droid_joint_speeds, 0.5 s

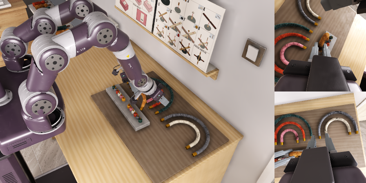R joints 2 27 37 94 1 -13 -8, 554 -208 166, 58 -2 -82, 5 -100 7, 33. L joints -17 62 -4 96 -100 -34 57, 507 -78 132, 10 -61 -79, -93 -33 14, 17. Torso joints 764. Base. Camera 36 -864 973, 37 64 -67, 86 -51 0

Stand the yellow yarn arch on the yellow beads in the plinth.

[-0.18, 0.55, -0.63, -0.06, 0.10, 0.39, -0.14, 0.65, 0.08, -0.50, 0.50, 0.34, 1.01, 0.03, -1.31, 1.00, -0.003, 0.000, 0.000, 0.000]
